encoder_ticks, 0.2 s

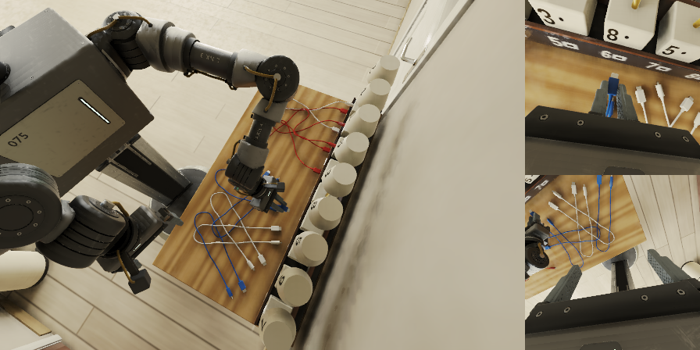R joints 124 6 -101 102 -75 32 -172, 455 -32 1210, 0 0 -100, 0 -100 0, 110. L joints 87 29 -120 108 -63 -49 4, 572 263 917, 58 18 -79, 28 -96 -1, 16. Torso joints 825. Camera 668 110 1728, -26 23 -94, 74 67 -4
3463,2111,897,3211,1197,2410,86,110,3035,2380,685,3275,1327,1486,2092,16,825

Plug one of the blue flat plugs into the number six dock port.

3463,2110,898,3213,1197,2409,89,110,3012,2379,670,3196,1440,1499,1973,0,825
